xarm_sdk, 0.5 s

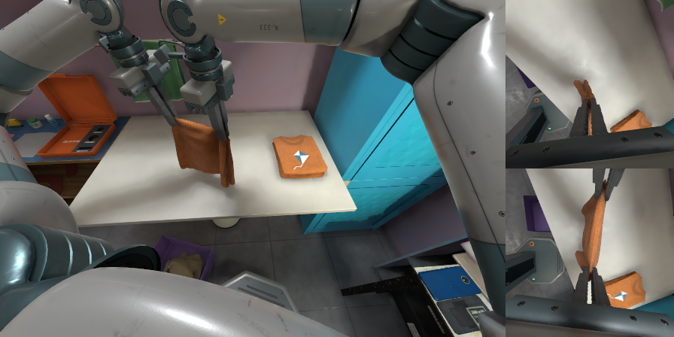R 458 221 267, 11 -1 -99, 99 -9 11, 8. L 474 392 266, 12 -12 -99, 99 -9 13, 7. Base. Head 18 50. Camera 127 27 568, 61 20 -77, 31 -95 0
right.set_servo_cartesian([458.4, 221.2, 266.9, 173.9, 0.1, 85.0])
right.set_gripper_position(51)
left.set_servo_cartesian([474.4, 392.4, 265.7, 172.7, 6.1, 83.9])
left.set_gripper_position(47)
base.move(0.0, 0.0, 0.0)
head.move(17.9, 50.1)

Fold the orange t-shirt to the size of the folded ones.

right.set_servo_cartesian([454.1, 201.1, 266.6, 174.0, -0.1, 82.2])
right.set_gripper_position(42)
left.set_servo_cartesian([477.7, 370.7, 266.0, 172.8, 6.2, 81.1])
left.set_gripper_position(37)
base.move(12.7, -0.9, 2.2)
